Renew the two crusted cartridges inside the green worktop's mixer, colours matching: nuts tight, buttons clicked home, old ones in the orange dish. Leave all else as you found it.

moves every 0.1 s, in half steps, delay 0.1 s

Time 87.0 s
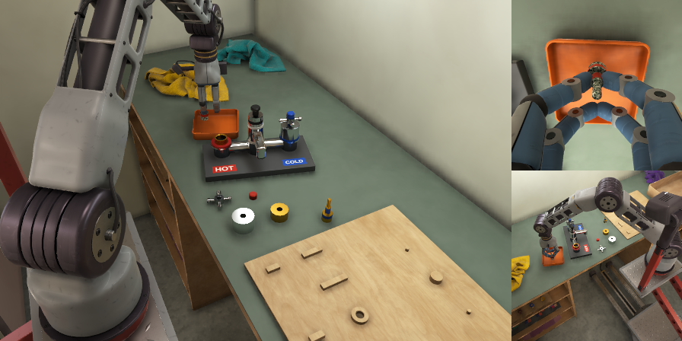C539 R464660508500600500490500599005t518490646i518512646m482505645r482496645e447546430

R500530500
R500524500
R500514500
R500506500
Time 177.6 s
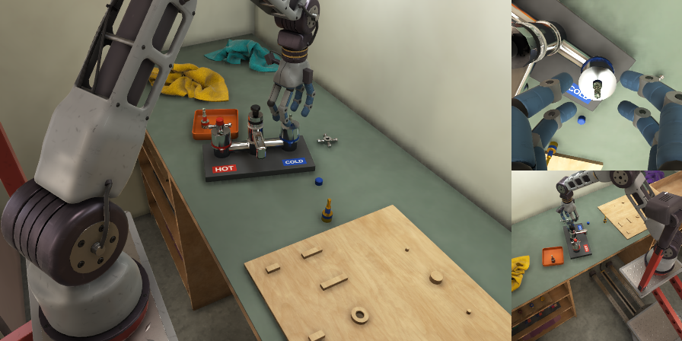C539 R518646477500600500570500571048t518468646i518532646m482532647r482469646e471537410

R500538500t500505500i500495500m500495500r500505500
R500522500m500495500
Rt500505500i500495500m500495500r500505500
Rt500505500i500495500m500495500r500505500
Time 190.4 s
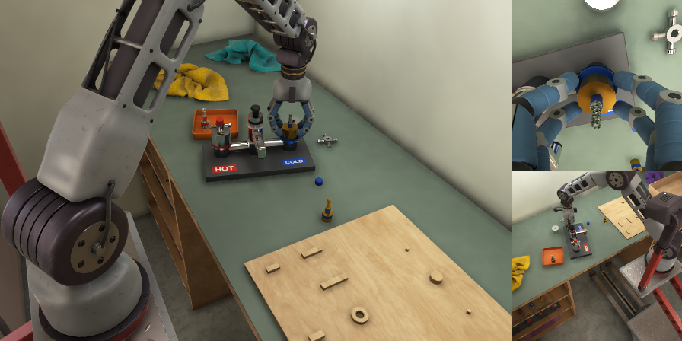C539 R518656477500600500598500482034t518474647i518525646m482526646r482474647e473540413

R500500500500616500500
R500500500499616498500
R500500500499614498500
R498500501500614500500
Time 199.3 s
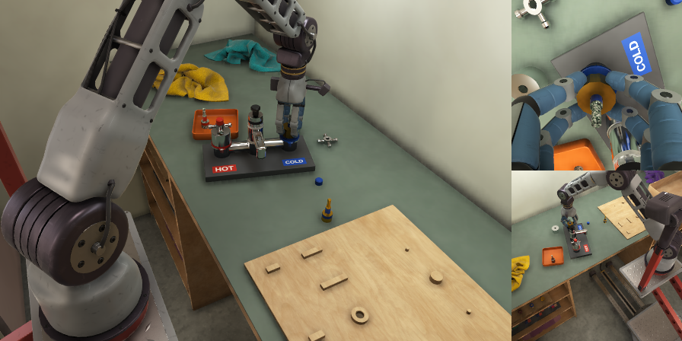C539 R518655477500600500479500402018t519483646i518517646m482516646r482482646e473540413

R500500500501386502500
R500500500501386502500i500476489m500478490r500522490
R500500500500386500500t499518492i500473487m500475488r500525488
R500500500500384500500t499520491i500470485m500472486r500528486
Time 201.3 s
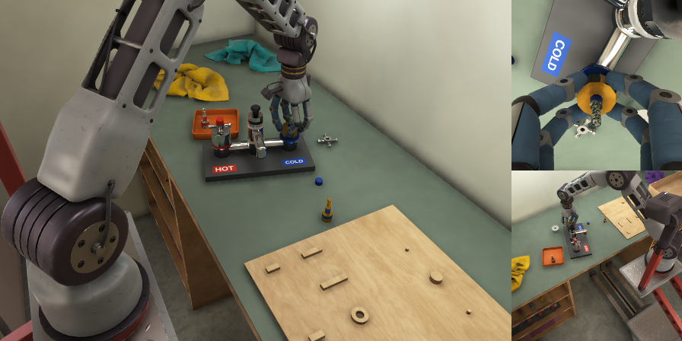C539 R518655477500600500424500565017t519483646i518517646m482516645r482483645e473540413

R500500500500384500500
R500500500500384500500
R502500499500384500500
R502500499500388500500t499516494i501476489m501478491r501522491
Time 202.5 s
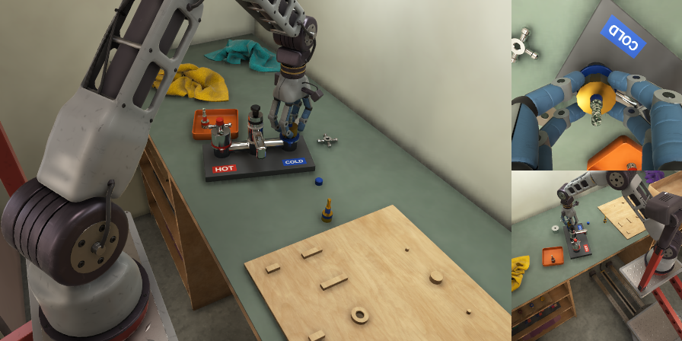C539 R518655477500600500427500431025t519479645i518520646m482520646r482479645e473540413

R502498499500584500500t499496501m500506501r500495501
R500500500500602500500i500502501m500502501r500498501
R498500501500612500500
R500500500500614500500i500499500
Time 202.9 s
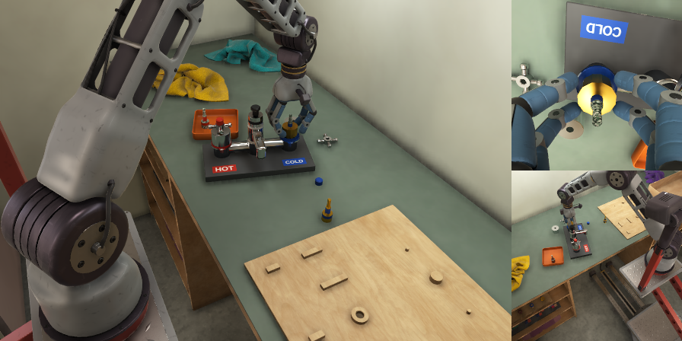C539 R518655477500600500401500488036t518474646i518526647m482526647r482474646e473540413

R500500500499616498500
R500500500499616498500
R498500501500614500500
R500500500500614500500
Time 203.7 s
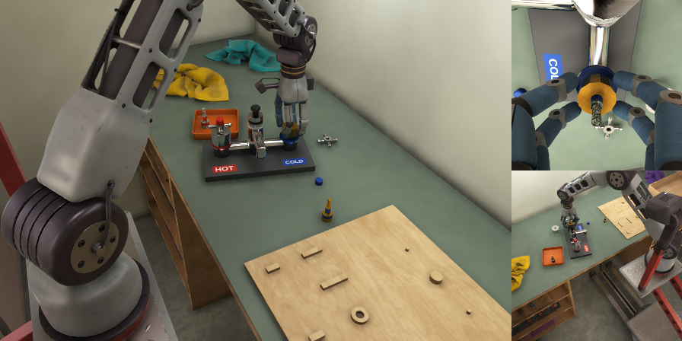C539 R518655477500600500488500599035t518474646i518525646m482525647r482474646e473540413

R500500500500616500500
R500500500500616500500
R500500500500614500500
R500500500499614498500
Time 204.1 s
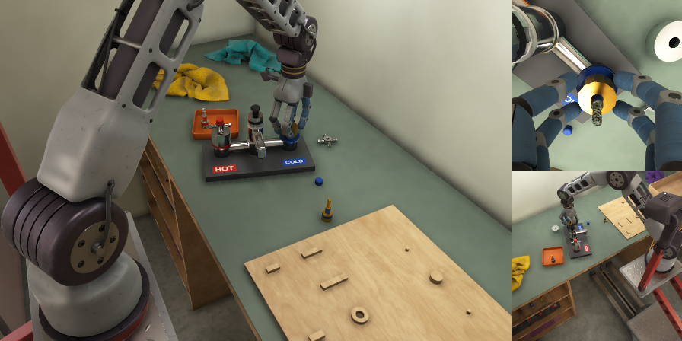C539 R518655477500600500565500576035t518474646i518525646m482525647r482474646e473540413

R500500500499616498500
R500500500500616500500
R500500500500614500500
R500500500500614500500
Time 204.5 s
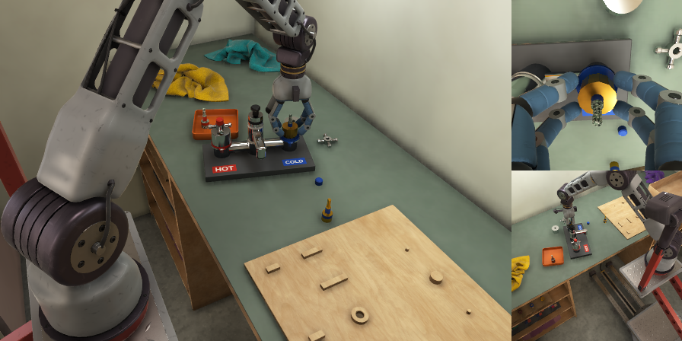C539 R518655477500600500600500503035t518474646i518525646m482525647r482474646e473540413

R500500500500616500500
R502500499500616500500
R500500500499614498500
R500500500499614498500
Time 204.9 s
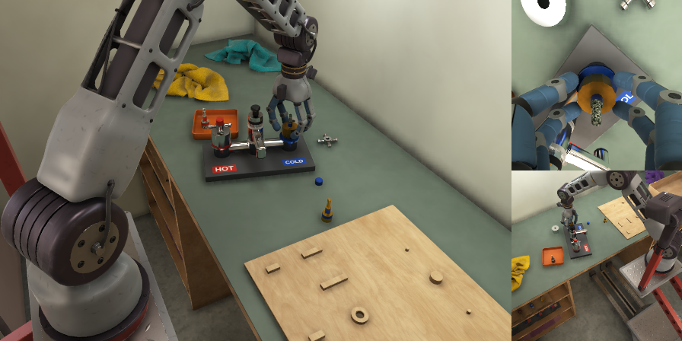C539 R518655477500600500569500428035t518474646i518525646m482525647r482474646e473540412

R498500501500614500500
R500500500500612500500t500501500i500499500m500498500r500502500
R500500500500596500500t500504500i500496500m500495500r500505500
R500500500500574500500m500495500
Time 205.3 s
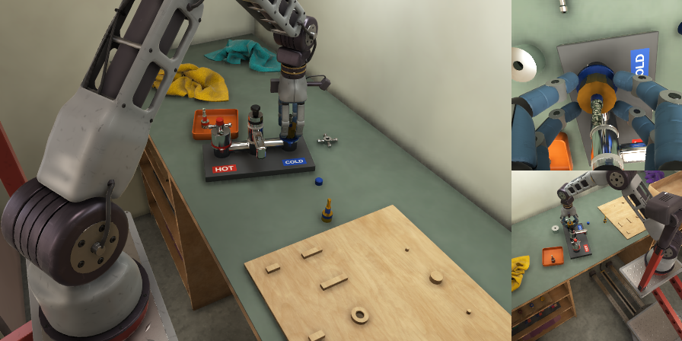C539 R518655477500600500494500400034t518474646i518525646m482525647r482474646e473540413

R500500500500542500500t500504500i500496500m500495500r500505500
Rt500504500i500496500m500495500r500505500
Rt500504500i500496500m500495500r500505500
Rt500499500i500496500m500499500r500500499
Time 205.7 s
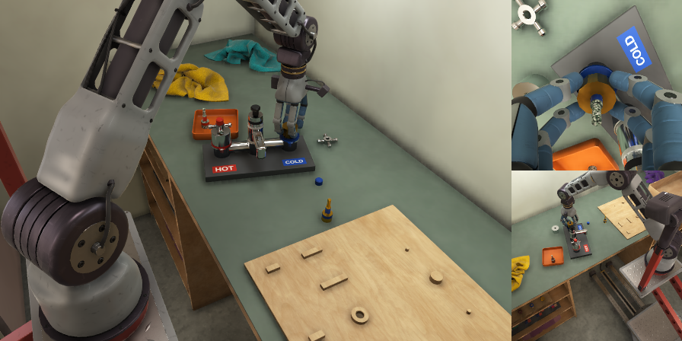C539 R518655477500600500460500408025t518479646i518521646m482520647r482480647e473540412

Rt500504499i500494498m500492497r500507498
Rt500513495i500482492m500480491r500519492
Rt500521491i500472486m500470485r500530486
R500496500t500521490i500470485m500469484r500531484
R500492500500496500500r500530485
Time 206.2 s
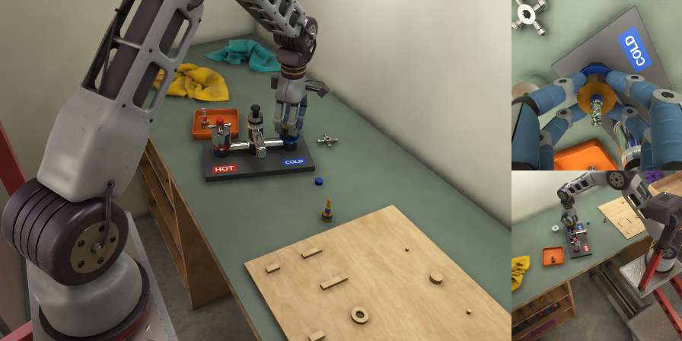C539 R518655477500600500461500408018t519483645i518517645m482516646r482483646e473540413

R500492500500478500500
R500492500500454500500
R500492500500424500500
R500492500500402500500
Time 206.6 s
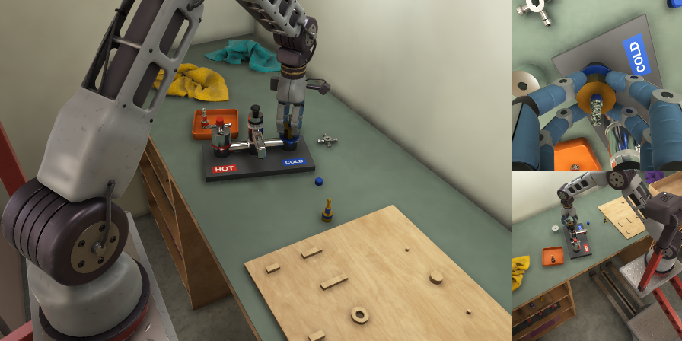C539 R518655477500600500483500402018t519483645i518517645m482516646r482483646e473540413

R501492502500392500500
R500492500500388500500
R500492500500388500500
R500492500501388502500
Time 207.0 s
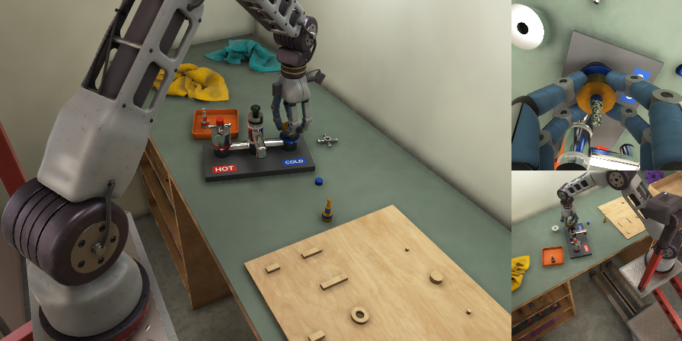C539 R518655477500600500557500418018t519483645i518517645m482516646r482483646e473540413

R500492500501388502500
R500492500501388502500
R500492500500388500500
R498494501500388500500
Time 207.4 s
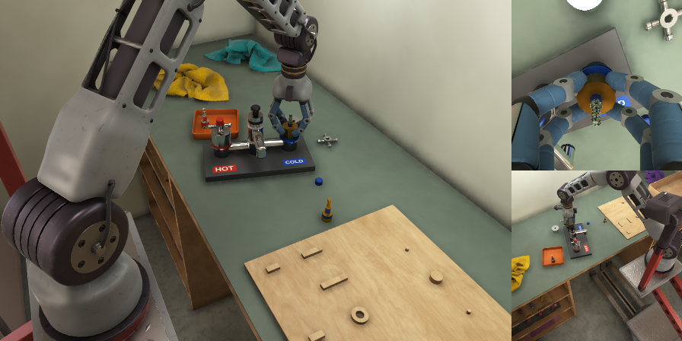C539 R518655477500600500600500495018t519483645i518517645m482516646r482483646e473540413

R498494501501388502500
R500494500501388502500
R500494500501388502500
R499494498500388500500
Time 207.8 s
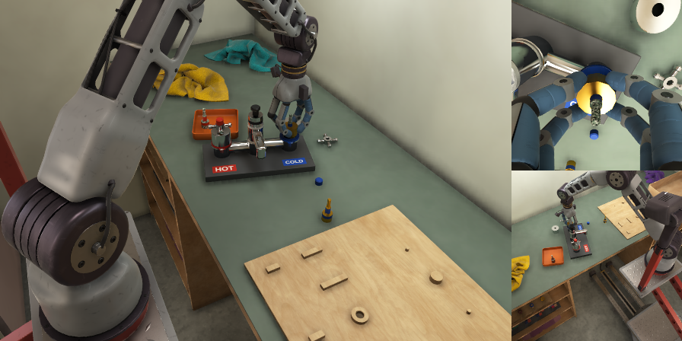C539 R518655477500600500572500569018t519483645i518517645m482516646r482483646e473540413

R497494499500388500500
R497494499501392502500
R500502500499412503500
R500500500500436500500
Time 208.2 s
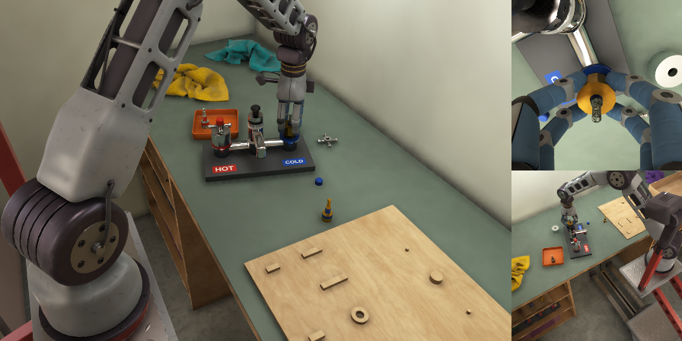C539 R518654477500600500513500599017t519483645i518517645m482516646r482483646e473539412

R500502500500464500500
hold
hold
Ri501471486m501471485r501530485
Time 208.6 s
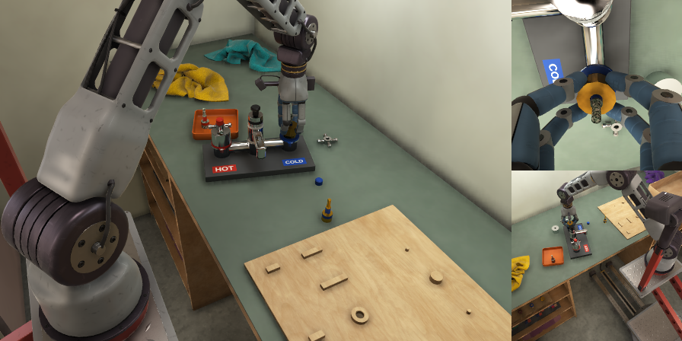C539 R518654477500600500491500600017t519483645i518517645m482516646r482483646e473540412

R500496500t498519492i501471486m501471485r501530485
R500480500i501471486m501471485r501530485
R500460500i501471486m501471485r501530485
R500434500i501472486m501471485r501530485
R500412500i501472486m501471485r501530485
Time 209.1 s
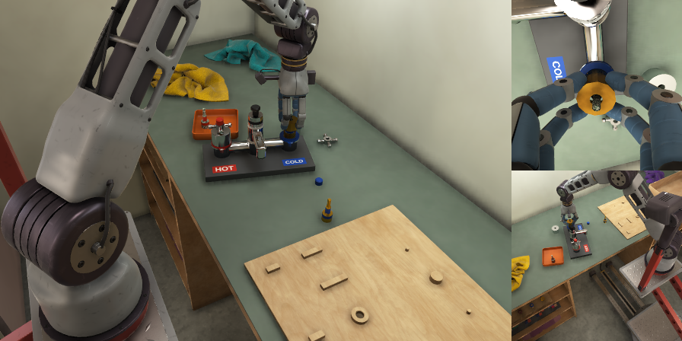C539 R518649477500600500491500600018t519483645i518517645m482516646r482483646e472538411

R500398500i501472486m501471485r501530485
R506398499i501472486m501471485r501530485
R526428489i501472486m501471485r501530485
R546470476i501472486m501471485r501530485
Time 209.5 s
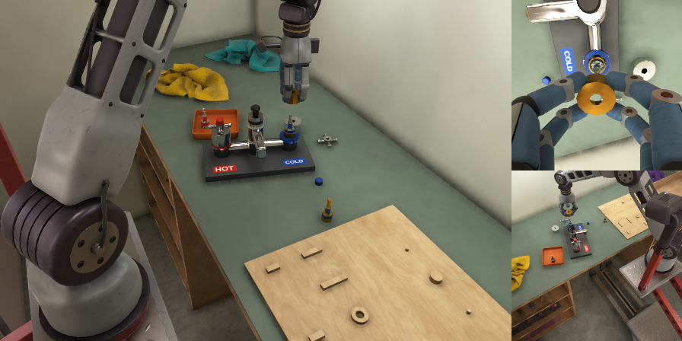C539 R519628477500600500491500600018t519483645i518517645m482516646r482483646e468532405

R559524470i501472486m501471485r501530485
R558564471i502472486m502471486r501530485
R558588471i502472486m502471486r502530485
R556590472i502472486m502471486r502530485
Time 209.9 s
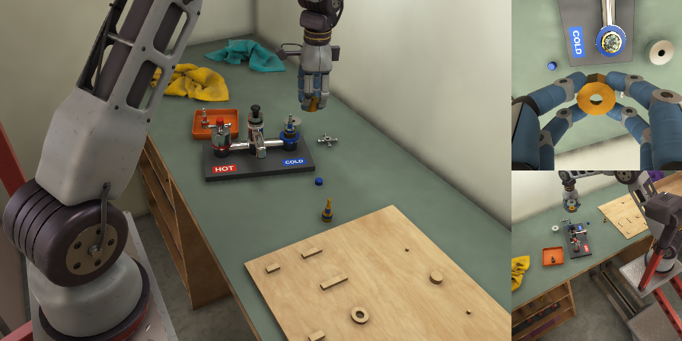C539 R531635471500600500491500600018t519483645i518517645m482516646r482483646e474534404

R554590473i502472486m502471485r502530485
R552588474i502472486m502471485r502530485
R545590477i502472486m502471485r502530485
R533592482i502472486m502471485r502530485
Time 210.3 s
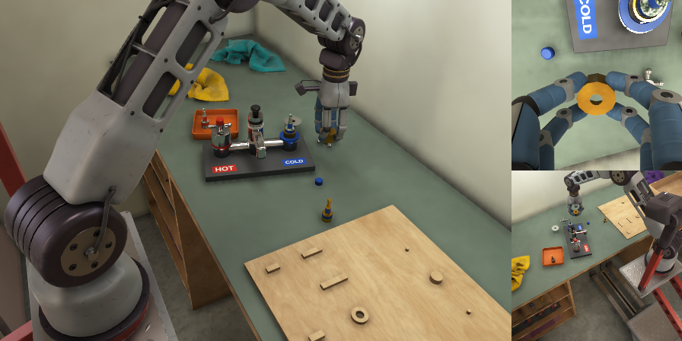C539 R542654465500600500491500600018t519483645i518517645m482516646r482483646e484543407

R518580491i502472486m502471485r502530485
R507560496i502472486m502471485r502530485
R502536499i502472486m502471485r502530485
R500520500i502472486m502471486r502530485
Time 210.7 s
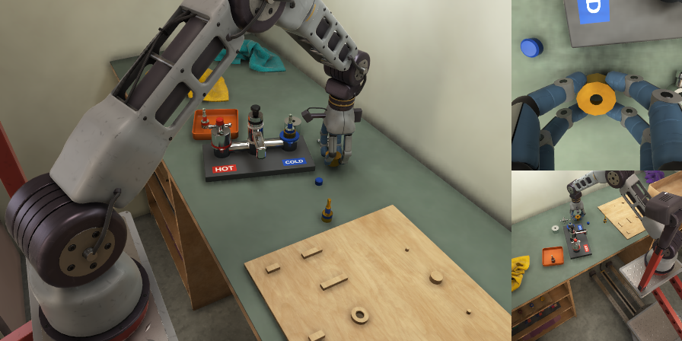C539 R546670463500600500491500600018t519483645i518517645m482516646r482483646e491551410

R500508500i502472486m502471486r502530485
Ri502472486m502471485r502530485
R500500500t499520491i502472486m502471486r502530485
Ri502472486m502471486r502530485
Rt499515494i501478491m501478490r501523490
Rt500505498i501492497m501492497r501508497
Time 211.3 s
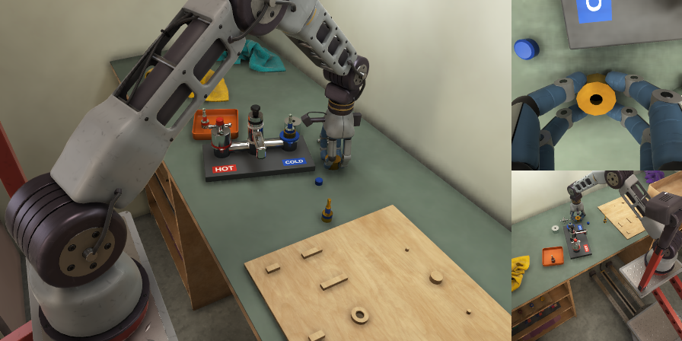C539 R546671463500600500491500600018t519483645i518517645m482516646r482483646e492552411

R500498500t500499500i500500501m500500501r500500501
Ri500501500m500501500r500499500
hold
Rt499500500i500500499m500500499r500500499
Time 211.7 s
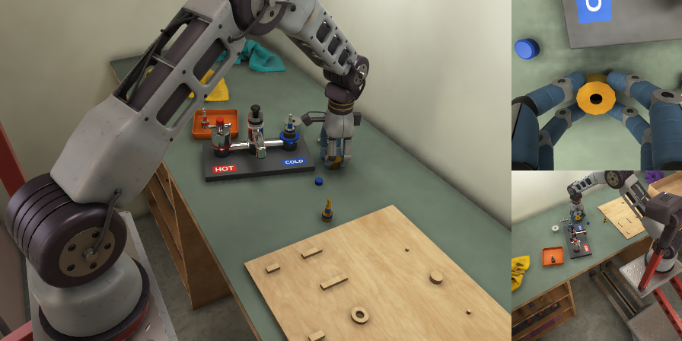C539 R546671463500600500491500600022t519481646i518519646m482518647r482481647e492552410

Rt500498499i500502499m500502499r500498499
Rt500493500i500507500m500508500r500493500
Rt500491500i500508500m500510500r500492500
Rt499494501i500507501m500508501r500494501
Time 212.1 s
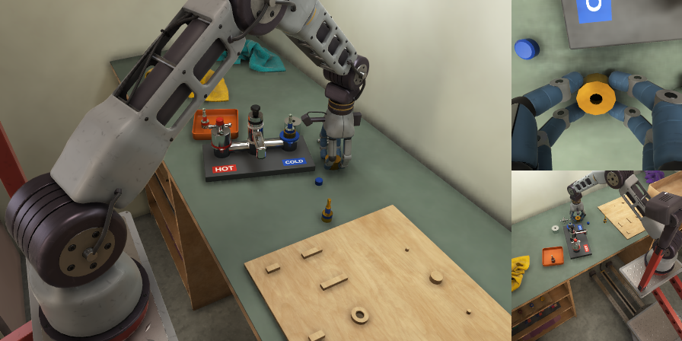C539 R546671463500600500491500600027t519478645i518521645m482521646r482478646e492552410

R500492500t499498501i500503501m500503501r500498501
R500476500t500501501
R495452503m500499500
R486428508
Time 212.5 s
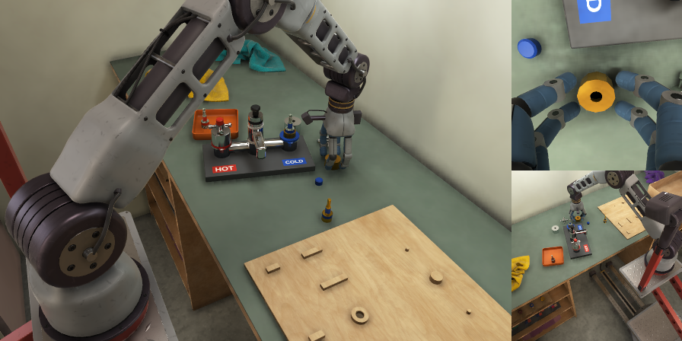C539 R546669463500600500491500600039t518472647i518528647m482528647r482473647e491551410

R469418519t500503500i500497500m500496500r500504500
R451422531t500506500i500495500m500495500r500506500
R437428539i500495500m500495500
R434430541t500505500i500495500m500495500r500505500
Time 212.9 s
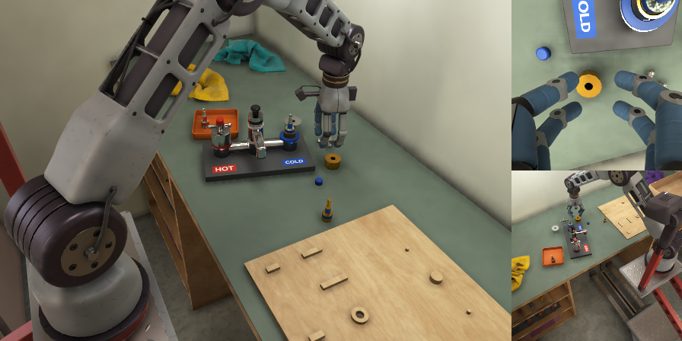C539 R540653467500600500491500600033t519476647i518525647m482525647r482476647e484543408

R434436538t500503499i500496499m500496499r500504499
R438446536t500510496i500486495m500486495r500515495
R452470530t500501500i500499500m500499500r500501500
R475504516t500498501r500497501
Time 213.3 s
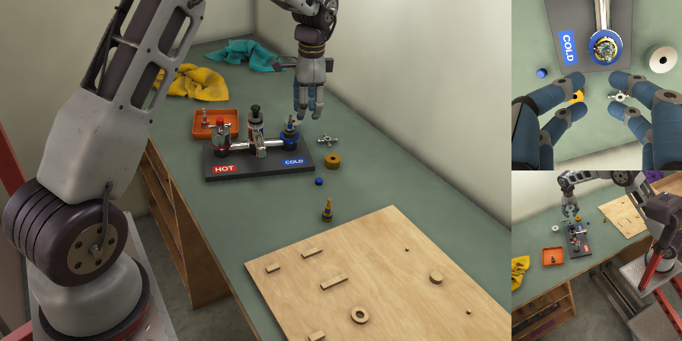C539 R526640475500600500491500600019t519483645i518518645m482518645r482483645e474537408

R492520505
Ri500502501
hold
hold
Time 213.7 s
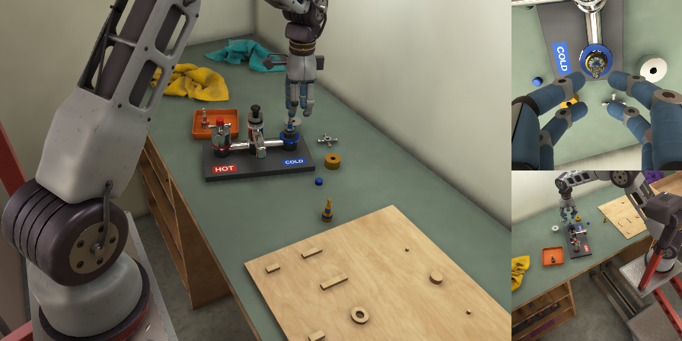C539 R523641477500600500491500600022t519481646i518519646m482519646r482481646e473537409

R502518499
R502534499
R500546500
R500546500t500501500i500498500m500498500r500501500
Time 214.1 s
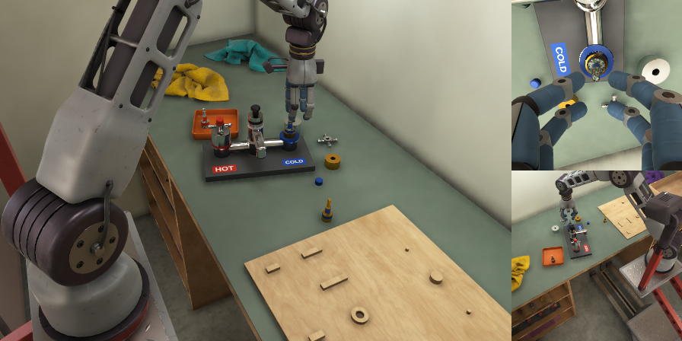C539 R523646477500600500491500600022t519481646i518520647m482519647r482481646e474539411

R500536500t500504500i500495500m500495500r500504500
R500520500
R500508500t500504500i500495500m500495500r500505500
Rt500504500i500495500m500495500r500505500
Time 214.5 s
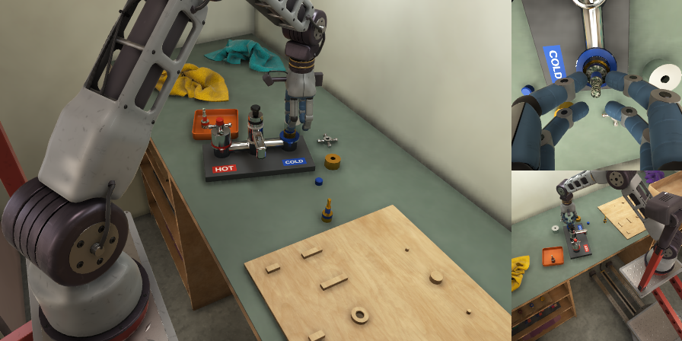C539 R523652477500600500491500600016t519484646i518516647m482516647r482483646e475541412

Rt500504500r500505500
Rt500503499i500495498m500495498r500505498
Rt500511495i500484492m500485493r500515493
Rt500518490i500473485m500475486r500524486
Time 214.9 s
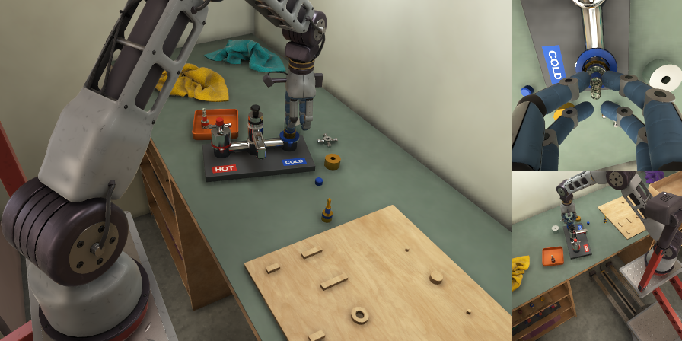C539 R523652477500600500491500600009t519487647i518513647m482511646r482489646e475541412

Rt500521489i500470483m500475485r500525486
Ri500470483
hold
hold
Rm500477486
hold
R500496500
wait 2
R500494500
R500490500
